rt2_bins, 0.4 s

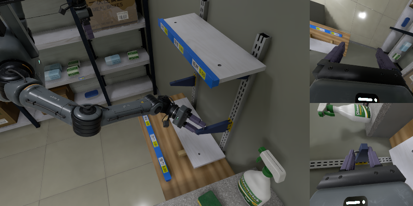R 669 -621 274, 46 -86 -22, -36 5 -93, 39. L 390 33 543, 0 0 -100, 0 100 0, 94. Base. Camera 326 -985 954, 25 65 -72, 90 -44 -8

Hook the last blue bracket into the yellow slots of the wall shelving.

0 135 127 128 128 127 128 252 128 128 128 128 128 128 0 128 128 128
